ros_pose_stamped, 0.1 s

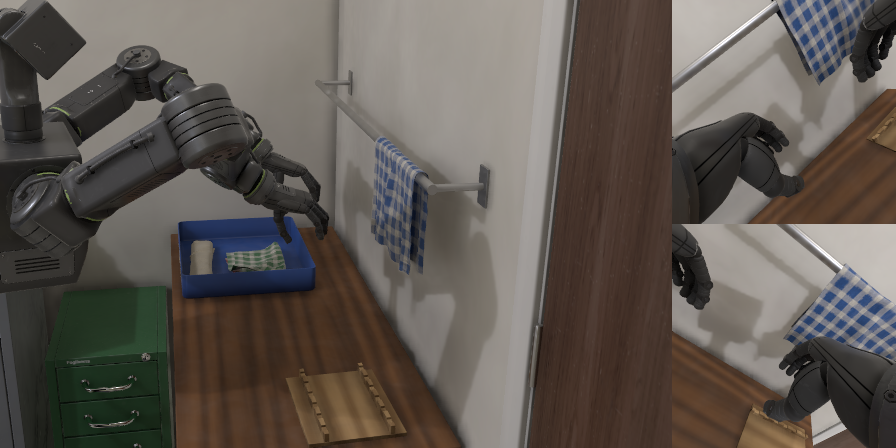R 503 -142 276, 27 8 -96, 93 -27 24, 44, tips 13 11 104, 18 68 105, 3 68 105, -11 69 103, -23 70 92. L 554 14 276, 17 -20 -97, -90 37 -23, 42, tips 13 -12 104, 18 -66 105, 4 -67 105, -11 -67 102, -23 -68 92. Base. Camera -5 -1434 781, 38 86 -33, 92 -40 2
right_pose: {position: {x: 0.5032, y: -0.1418, z: 0.2760}, orientation: {x: 0.787, y: 0.601, z: 0.131, w: 0.051}}
right_gripper: {position: 0.0438}
right_thumb: {thumb_x: 0.0126, thumb_y: 0.0114, thumb_z: 0.1042}
right_index: {index_x: 0.0180, index_y: 0.0678, index_z: 0.1052}
right_middle: {middle_x: 0.0033, middle_y: 0.0678, middle_z: 0.1052}
right_ring: {ring_x: -0.0105, ring_y: 0.0685, ring_z: 0.1025}
right_little: {little_x: -0.0230, little_y: 0.0698, little_z: 0.0920}
left_pose: {position: {x: 0.5538, y: 0.0138, z: 0.2761}, orientation: {x: -0.545, y: 0.828, z: -0.131, w: 0.016}}
left_gripper: {position: 0.0421}
left_thumb: {thumb_x: 0.0125, thumb_y: -0.0118, thumb_z: 0.1042}
left_index: {index_x: 0.0177, index_y: -0.0663, index_z: 0.1049}
left_middle: {middle_x: 0.0035, middle_y: -0.0667, middle_z: 0.1050}
left_ring: {ring_x: -0.0107, ring_y: -0.0674, ring_z: 0.1019}
left_little: {little_x: -0.0228, little_y: -0.0684, little_z: 0.0917}
base: {forward: 0.0000, left: 0.0000, turn_left: 0.000}

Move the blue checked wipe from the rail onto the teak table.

right_pose: {position: {x: 0.5028, y: -0.2013, z: 0.2982}, orientation: {x: 0.775, y: 0.607, z: 0.155, w: 0.084}}
right_gripper: {position: 0.0436}
right_thumb: {thumb_x: 0.0127, thumb_y: 0.0112, thumb_z: 0.1042}
right_index: {index_x: 0.0180, index_y: 0.0676, index_z: 0.1059}
right_middle: {middle_x: 0.0032, middle_y: 0.0676, middle_z: 0.1053}
right_ring: {ring_x: -0.0105, ring_y: 0.0682, ring_z: 0.1025}
right_little: {little_x: -0.0231, little_y: 0.0702, little_z: 0.0919}
left_pose: {position: {x: 0.5494, y: -0.0413, z: 0.2978}, orientation: {x: -0.559, y: 0.811, z: -0.167, w: 0.039}}
left_gripper: {position: 0.0424}
left_thumb: {thumb_x: 0.0126, thumb_y: -0.0116, thumb_z: 0.1042}
left_index: {index_x: 0.0177, index_y: -0.0669, index_z: 0.1050}
left_middle: {middle_x: 0.0036, middle_y: -0.0668, middle_z: 0.1050}
left_ring: {ring_x: -0.0107, ring_y: -0.0672, ring_z: 0.1020}
left_little: {little_x: -0.0228, little_y: -0.0690, little_z: 0.0917}
base: {forward: 0.0002, left: 0.0000, turn_left: 0.000}
